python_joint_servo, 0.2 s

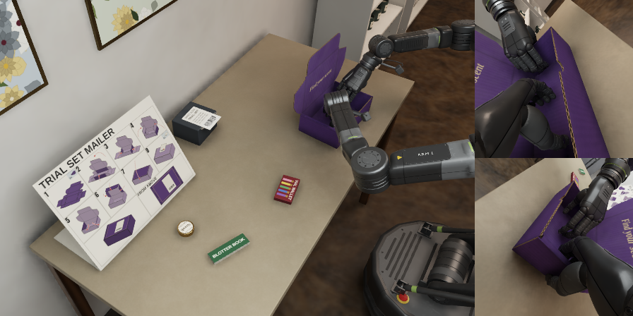R joints 72 40 -77 86 90 -53 -53, 549 -129 23, 25 -5 -97, 8 100 -3, 12, tips 15 36 123, 21 63 124, 4 63 124, -12 62 120, -27 64 109. L joints 72 29 -78 83 83 -50 -36, 544 32 17, 16 1 -99, -17 98 -2, 72, tips 14 -2 124, 21 -89 125, 4 -89 125, -13 -90 122, -27 -89 109. Torso joints 243. Base. Camera 170 1196 1089, 38 -57 -73, -83 -55 0
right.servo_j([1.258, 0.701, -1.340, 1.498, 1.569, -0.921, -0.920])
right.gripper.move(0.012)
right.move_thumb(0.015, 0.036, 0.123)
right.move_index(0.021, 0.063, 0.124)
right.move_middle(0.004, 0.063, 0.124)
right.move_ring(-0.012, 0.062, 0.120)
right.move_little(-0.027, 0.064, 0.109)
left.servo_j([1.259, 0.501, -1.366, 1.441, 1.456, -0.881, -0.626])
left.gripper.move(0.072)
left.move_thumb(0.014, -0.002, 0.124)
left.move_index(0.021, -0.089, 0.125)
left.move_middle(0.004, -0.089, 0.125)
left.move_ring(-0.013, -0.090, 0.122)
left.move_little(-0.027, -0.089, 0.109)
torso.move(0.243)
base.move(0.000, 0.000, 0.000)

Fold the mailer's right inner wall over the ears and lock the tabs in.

right.servo_j([1.260, 0.695, -1.343, 1.492, 1.567, -0.921, -0.916])
right.gripper.move(0.000)
right.move_thumb(0.018, 0.062, 0.112)
right.move_index(0.020, 0.055, 0.122)
right.move_middle(0.004, 0.059, 0.123)
right.move_ring(-0.012, 0.061, 0.120)
left.servo_j([1.238, 0.502, -1.366, 1.427, 1.467, -0.865, -0.655])
left.gripper.move(0.068)
left.move_thumb(0.015, -0.006, 0.124)
left.move_ring(-0.013, -0.089, 0.122)
left.move_little(-0.028, -0.091, 0.108)
